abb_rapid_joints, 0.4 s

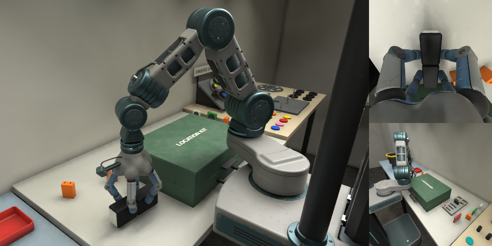R joints 30 -89 26 115 0 39 109, 389 219 57, 0 -1 -100, 64 -77 1, 59, tips 0 -38 157, 39 0 157, 0 39 157, -39 0 157. Torso joints 590. Base. Camera -92 680 563, 53 -76 -38, -81 -58 4
MoveAbsJ [29.9,-88.8,26.4,115.1,0.4,38.8,108.9], vmax, fine, tool0;
g_MoveTo 58.6;
Set_thumb [0.0,-38.4,156.8];
Set_index [39.4,0.0,157.2];
Set_middle [0.0,39.2,157.3];
Set_ring [-38.7,0.0,157.1];
Set_torso [590.4];
Set_base [0.0,0.0,0.0];

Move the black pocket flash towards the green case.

MoveAbsJ [30.1,-89.0,27.0,115.5,0.4,37.4,108.5], vmax, fine, tool0;
g_MoveTo 44.2;
Set_thumb [0.0,-22.6,151.3];
Set_index [15.9,0.0,148.5];
Set_middle [0.0,13.7,147.8];
Set_ring [-14.6,0.0,147.8];
Set_base [0.1,0.0,0.0];
